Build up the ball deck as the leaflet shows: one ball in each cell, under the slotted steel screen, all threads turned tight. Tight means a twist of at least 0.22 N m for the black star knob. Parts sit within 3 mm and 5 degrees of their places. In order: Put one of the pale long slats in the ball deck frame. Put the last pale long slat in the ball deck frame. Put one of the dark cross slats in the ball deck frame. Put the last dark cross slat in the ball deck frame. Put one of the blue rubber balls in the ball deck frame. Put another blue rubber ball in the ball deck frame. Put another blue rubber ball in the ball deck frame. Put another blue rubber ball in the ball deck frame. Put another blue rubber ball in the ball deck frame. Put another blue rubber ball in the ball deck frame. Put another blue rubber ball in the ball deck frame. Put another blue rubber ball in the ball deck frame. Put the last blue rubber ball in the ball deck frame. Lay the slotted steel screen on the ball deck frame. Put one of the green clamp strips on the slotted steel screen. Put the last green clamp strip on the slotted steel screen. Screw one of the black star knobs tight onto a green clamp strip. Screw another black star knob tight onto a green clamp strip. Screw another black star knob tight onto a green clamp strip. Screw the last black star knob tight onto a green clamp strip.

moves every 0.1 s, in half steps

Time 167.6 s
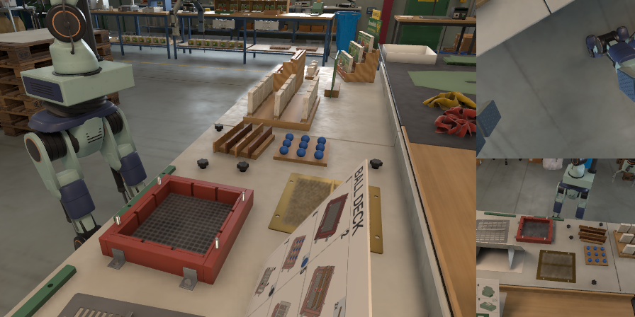C528 R452540583500600500447500415138e389438530

hold
R500504500
R500518500e500518500
R500534500e500536500
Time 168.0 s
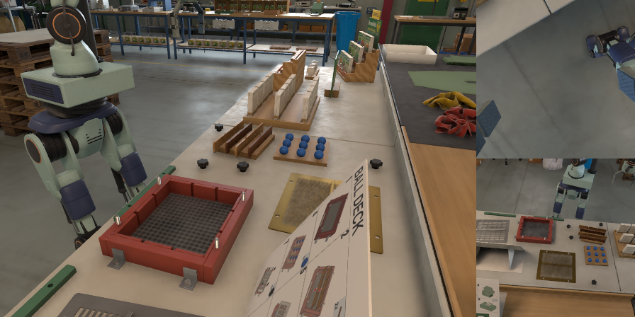C528 R452543583500600500447500415138e390439530

R500546500e500544500
R500552500e504542501
R500550500e504542501
R500542500e500540500
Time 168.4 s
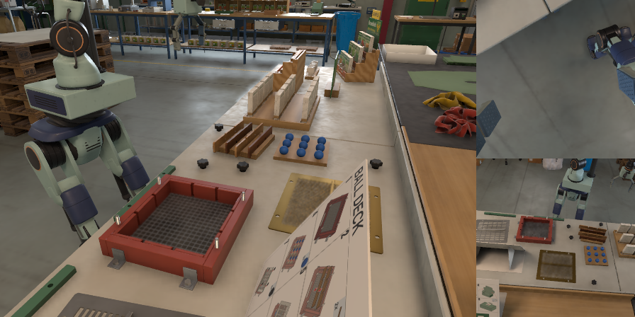C528 R452554583500600500447500415138e390449531

R500536500e498538499
R500538500e498540499
R500536500e498540499
R500528500e494540498
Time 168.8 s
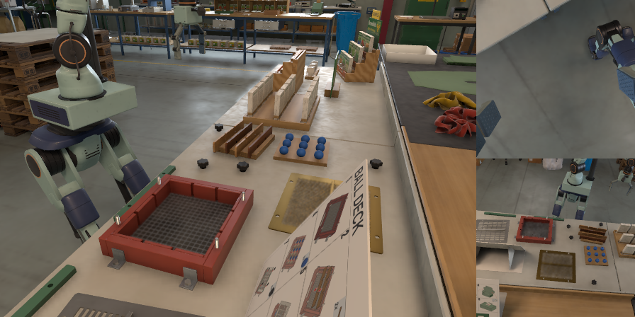C528 R452562583500600500447500415138e390458531

R500512500e496524499
hold
hold
hold
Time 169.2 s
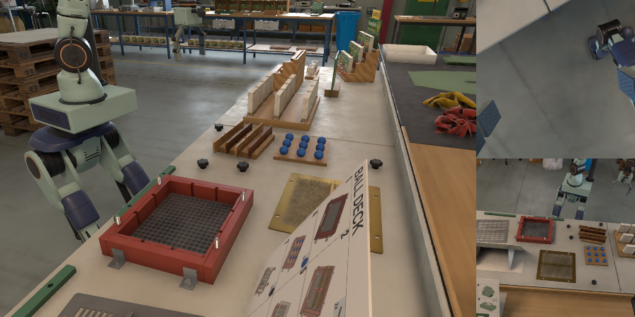C528 R452563583500600500447500415138e389461530

hold
R512510485500512500492
R529520468500526500474
R547532449500542500500
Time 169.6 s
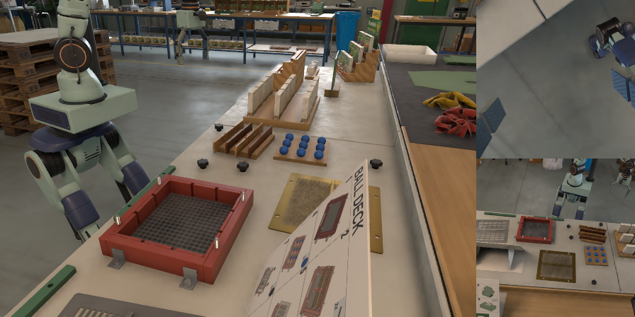C528 R456566578500600500436500423123e391461530

R558540436500554500464
R566546424500562500500
R570548421500566500471
R571550418500568500500
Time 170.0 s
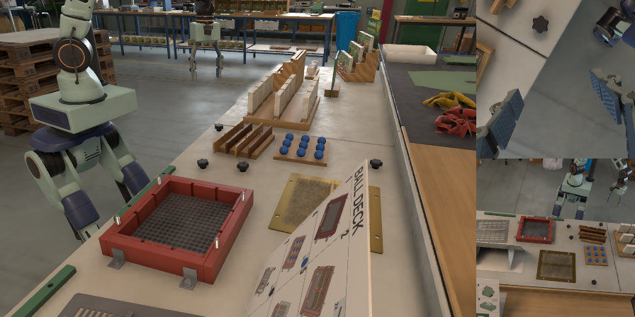C528 R470576562499600500408499461082e399464530

R571550418499568497467
R572548420499568497500
R570548421498566499472
R566546424498562499500
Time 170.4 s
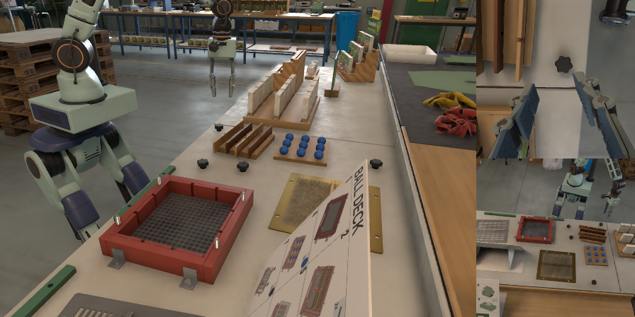C528 R486586544499600500401499511042e412469529

R562542431499558497480
R550532446499546497500
R534524461501532498500
R518512479501516498500
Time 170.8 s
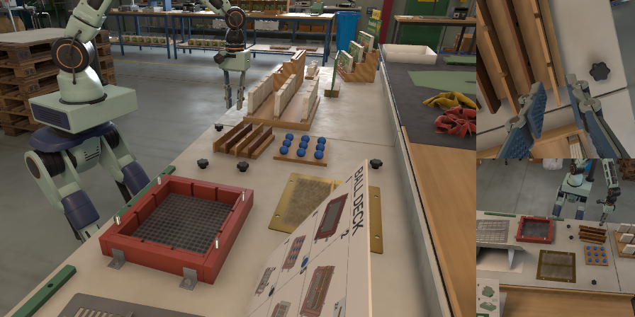C528 R495593533499600501409499541028e422475528

R505502493499506497500
hold
R499500502
E498500
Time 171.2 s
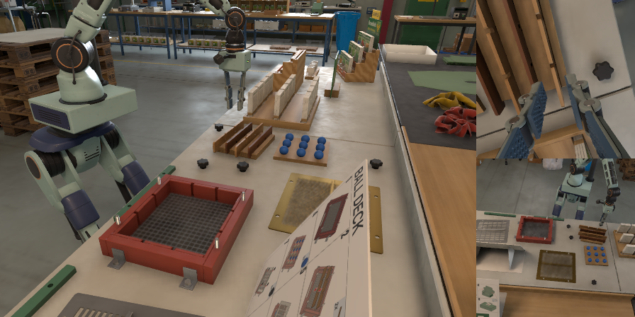C528 R495593533500600500409500542028e422475528

E484498
E456495
E423492
E392488
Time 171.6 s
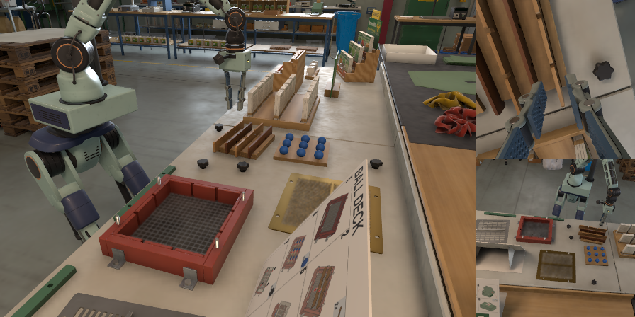C528 R495593533500600500409500542028e422475528

E369486
E359485
E363485
E381487
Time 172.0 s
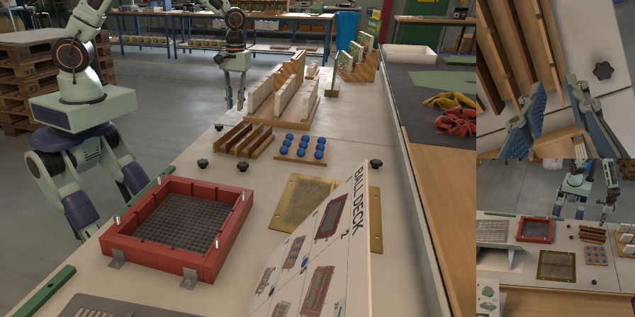C528 R495593533500600500409500542028e422475528

E409490
E445494
hold
hold
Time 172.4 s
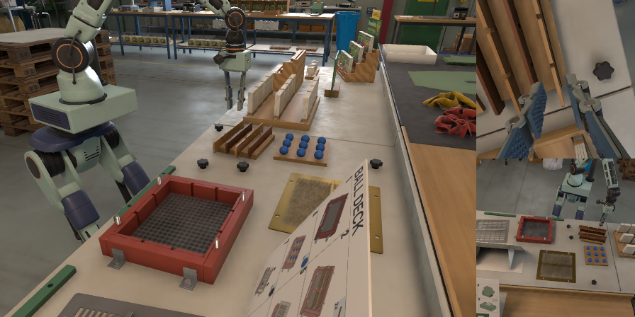C528 R495593533500600500409500542028e422475528

hold
hold
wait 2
R493514482
R485532463
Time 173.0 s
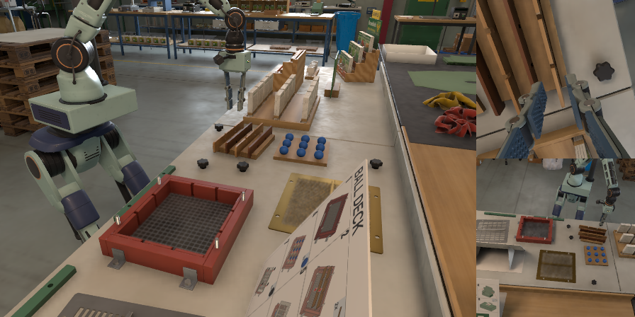C528 R495594532500600500409500542028e422475528

R479548450500502500500
R479558450
R486560465
R493556482
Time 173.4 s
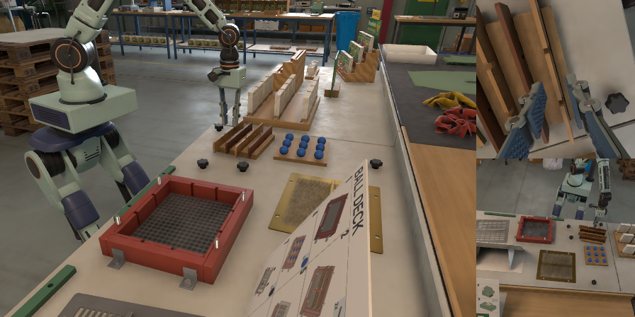C528 R491606522500600500410500543028e425478524

R497550497500500500500
R498540501
R500524500
hold
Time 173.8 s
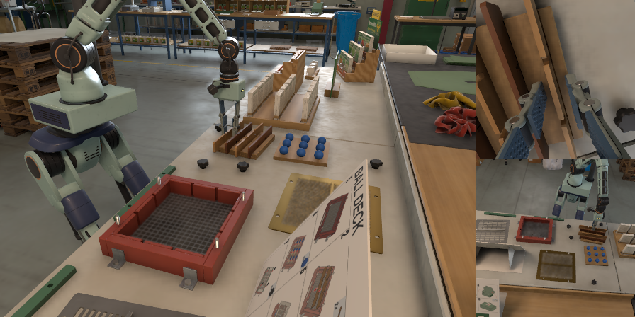C528 R491615521500600500410500543028e430482524

R500500500
R500500500500500500472
hold
hold
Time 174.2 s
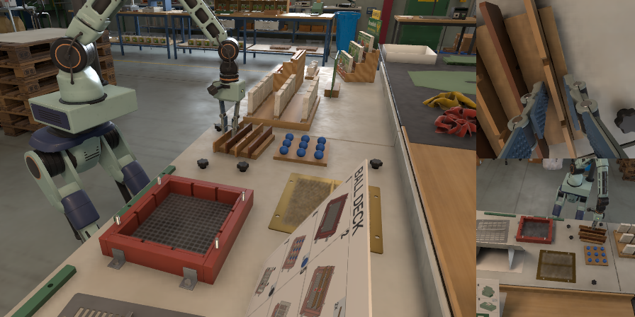C528 R491615521500600500410500543018e430482524

hold
hold
hold
hold
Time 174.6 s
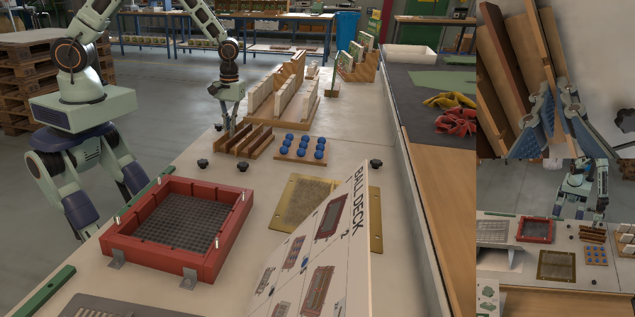C528 R491615521500600500410500543005e430482524

hold
R500476500
R500450500
R499428498
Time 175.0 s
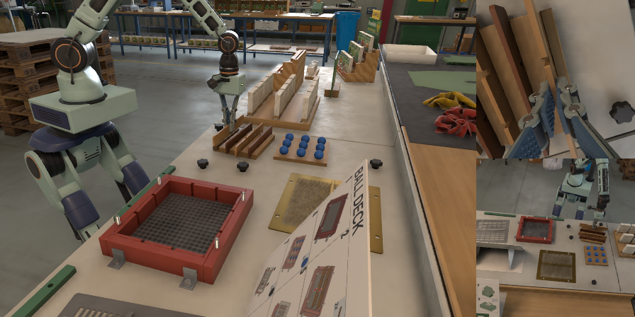C528 R490607521500600500410500543005e427479524

R498422491
R491434461
R480456423500498500500
R473480395
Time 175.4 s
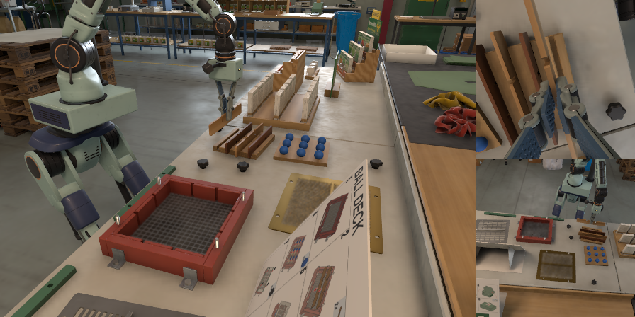C528 R487595510501600500409501542005e419473521

R470494382501496502500
R468502381
R469502378498496501500
R468502381
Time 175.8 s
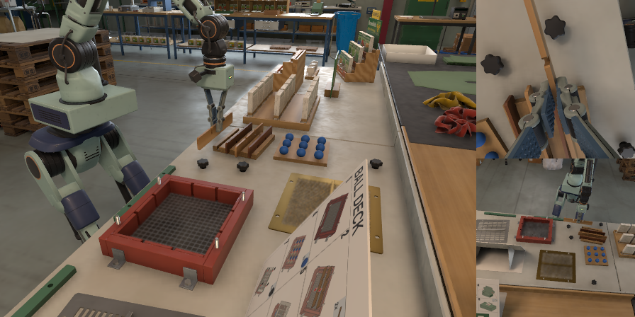C528 R480595484500600501408500539005e416471510

R468502381498496501500
R467502379
R468502381499498498500
R470502382499496498500
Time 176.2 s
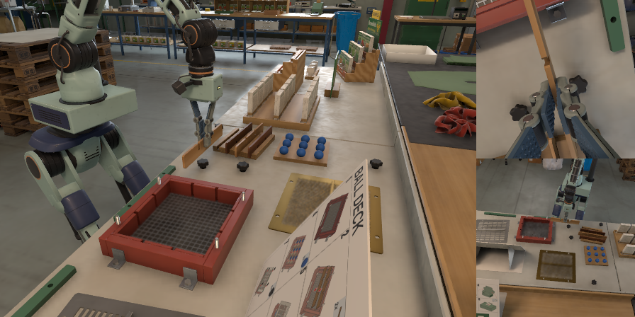C528 R473596458500600500407500537005e415473500

R467502379
R468502381498496501500
R469502378
R468502381499498498500
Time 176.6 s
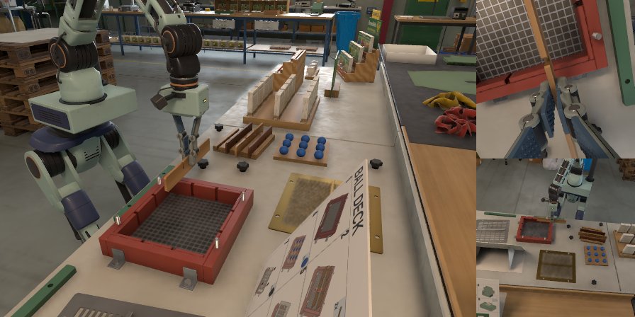C528 R466596432500600500406499535005e416478487

R468502381499496498500
R468502383
R473504395
R480508423497498500500
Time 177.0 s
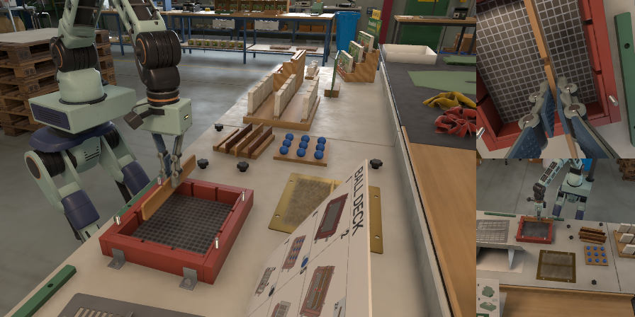C528 R459597408500600501406500533005e416485473

R488510451
R494506477
R498500494500500500500
R500498500
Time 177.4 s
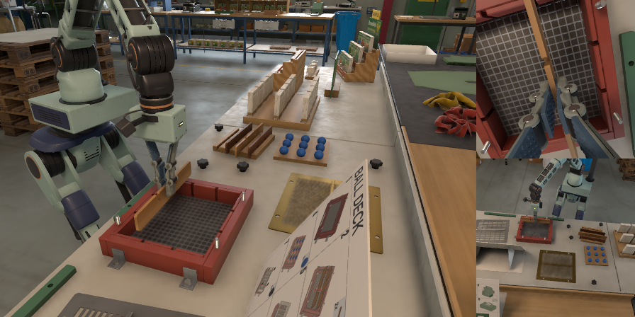C528 R458597403500600500405500532005e416488469

hold
R501504502
R502518506
R505532509
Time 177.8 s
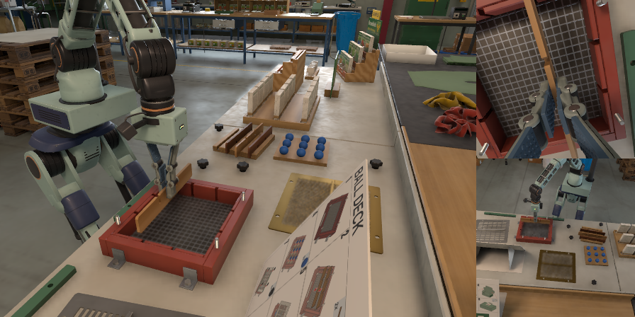C528 R458600404500600500405500532005e416489469

R505534506499500498500
R503528503
R501526502
R500528500
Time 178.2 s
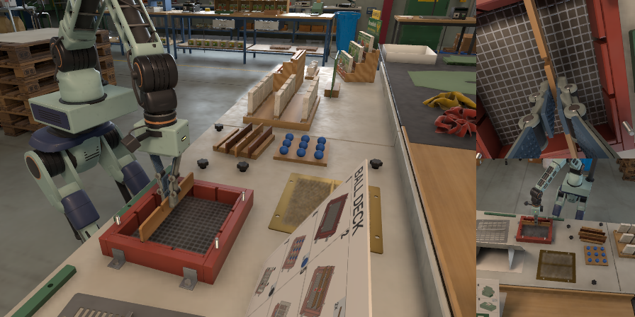C528 R459607405500600500405501532005e418491468

R500532500
R500536500
R500536500
R500530500
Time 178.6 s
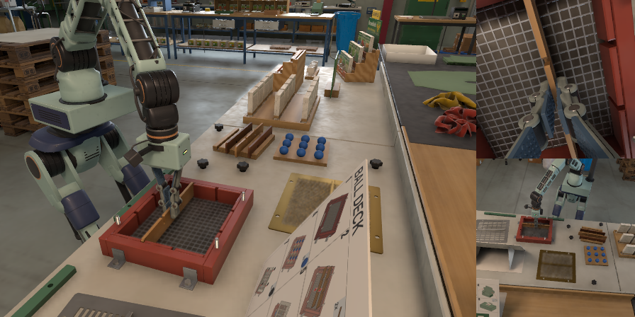C528 R459614405500600500405500532005e419495466

R500516500
R500504500
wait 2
R500504500500500500516
hold
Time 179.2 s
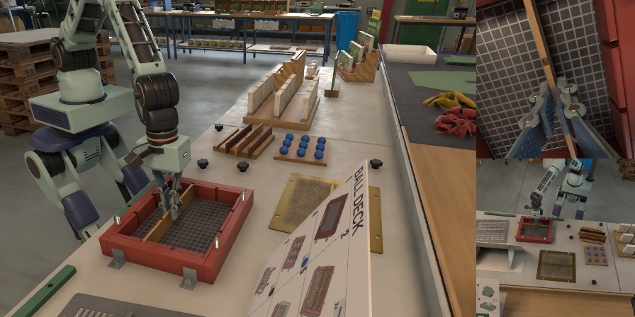C528 R459615405501600500405501532007e420496466

hold
hold
hold
hold
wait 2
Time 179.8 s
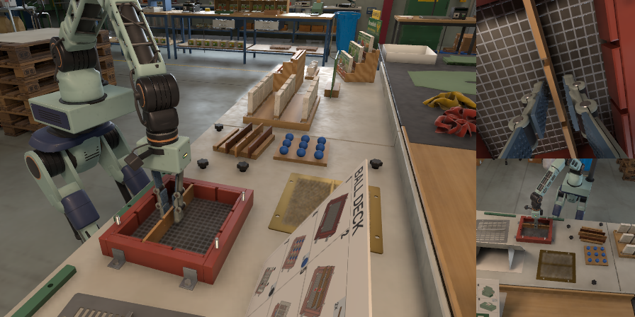C528 R459616405501600500405501532022e420496466

R500476500
R501450502
R505424512
R512418527e483458532
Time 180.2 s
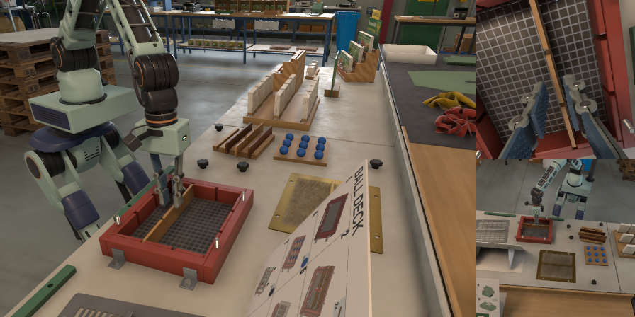C528 R459603406501600499405501532022e418491469

R527438561501502502500e490458545
R541464593
R551484611500502503500
R552492616498504501503
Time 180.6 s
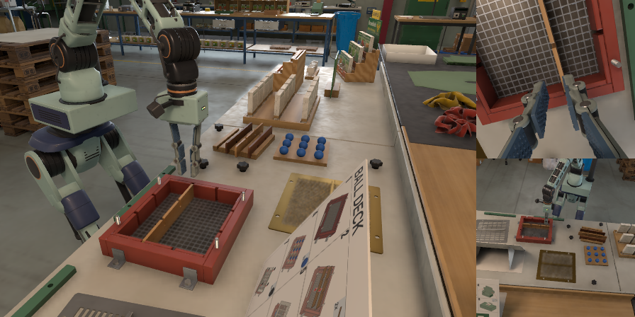C528 R469596427500600499406500534022e417482481

R553496617500504500500
R553496617
R553496614503502500500
R552496616503504500500
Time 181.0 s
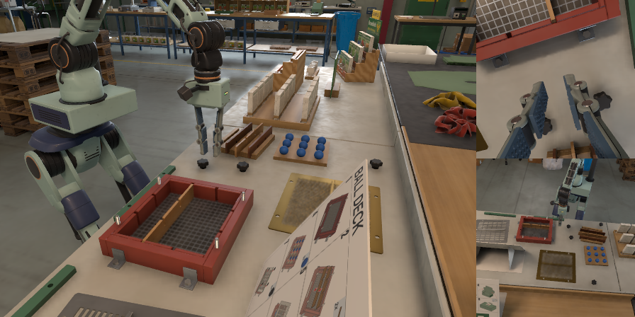C528 R481595452500600499407500536025e420478494

R553494617
R551496614500504500500
R552496616
R552496613500504500500
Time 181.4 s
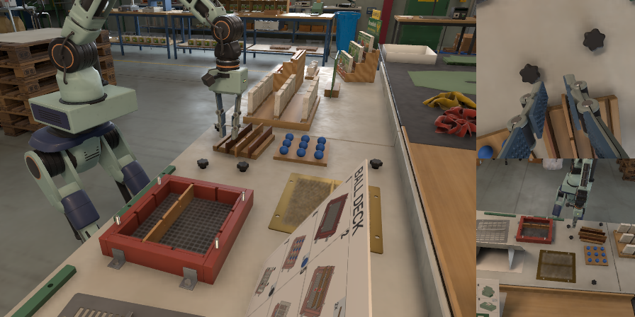C528 R492594477500600499408501539025e424477505

R552496616
R553496617502502499503
R551496614502504499500
R552496616
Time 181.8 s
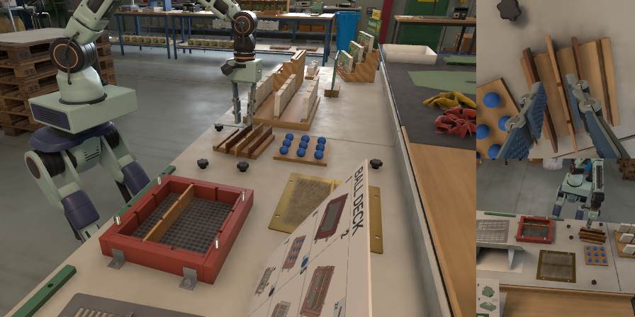C528 R504593502500600499409500541028e428480516

R551496611500502500500
R547496601502504499500
R538498583
R524500558
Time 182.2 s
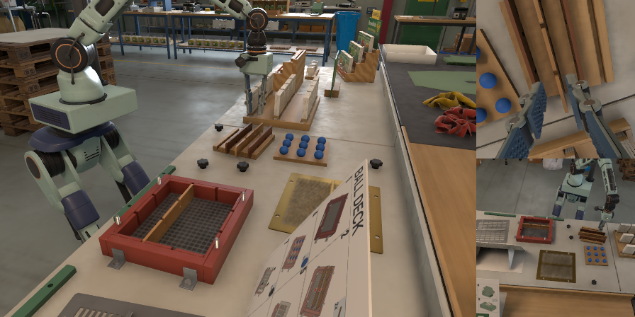C528 R513593523500600500410500543028e433485526

R514500530
hold
hold
hold
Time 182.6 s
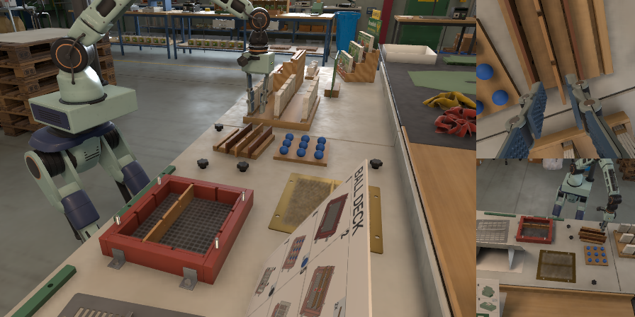C528 R514593525501600500410501543028e434486527

R494510487
R487522472
R481534458
R476542452
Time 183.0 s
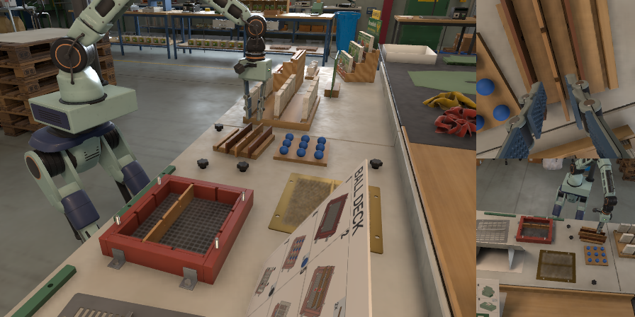C528 R511598518501600500410501543028e434486525

R480550460
R488550473
R494546487e515516487
R495544494
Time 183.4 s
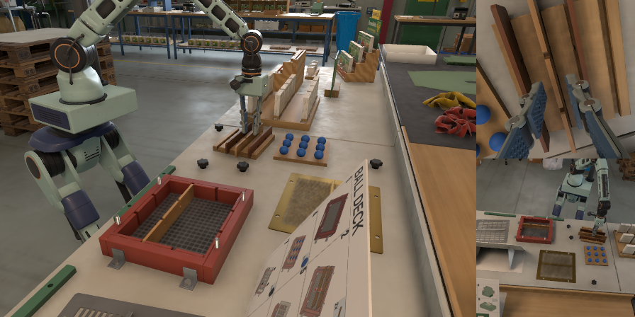C528 R508609513500600500410500543028e436488521

R499538498
R500532500
R501518502
R500506500
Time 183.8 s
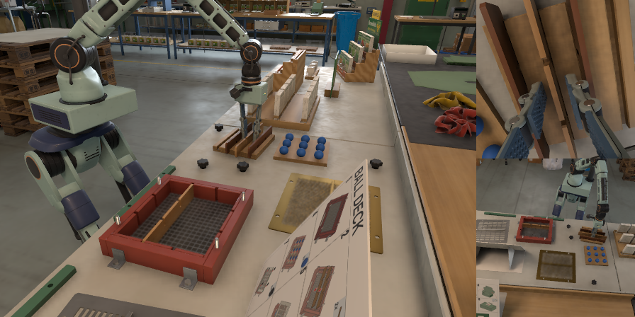C528 R509614513501600500410501543028e439491521

hold
R500500500500500500472
hold
hold
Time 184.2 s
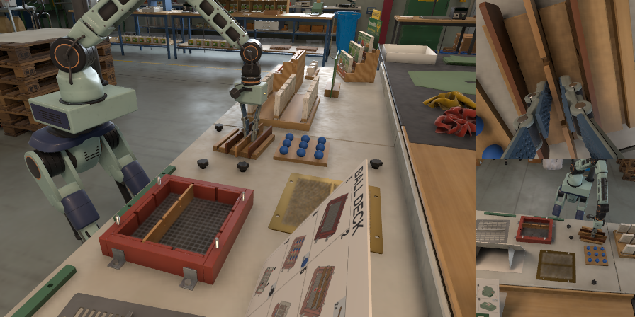C528 R509614513501600500410501543008e439491521

hold
hold
hold
hold
hold
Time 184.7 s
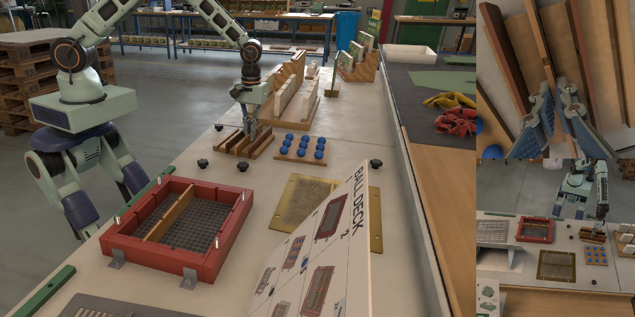C528 R509614513501600500410501543005e439491521

R500476500
R500452500
R500430500
R499422493
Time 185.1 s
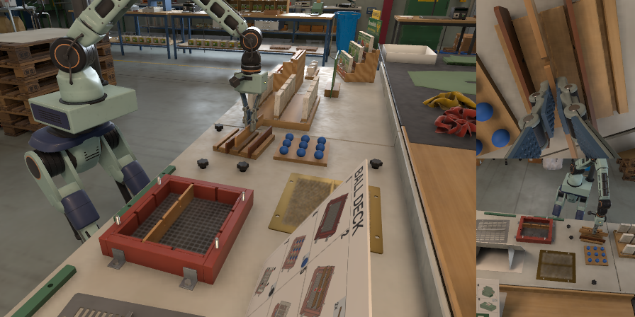C528 R509603513501600500410501543005e435487521

R491432461
R481454427500498503500
R472476401
R469494391500496500500
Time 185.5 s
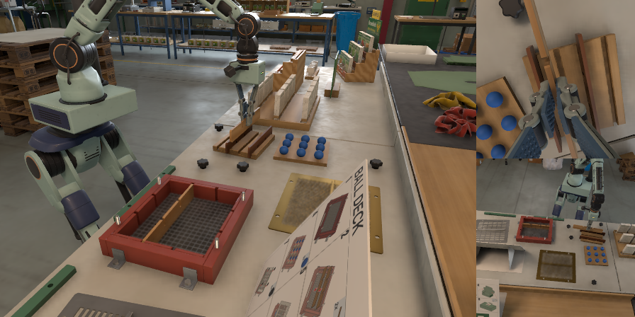C528 R504594496500600500409500542005e430482515

R468502386
R465502383500496500500
R465502383
R465502383498498501500
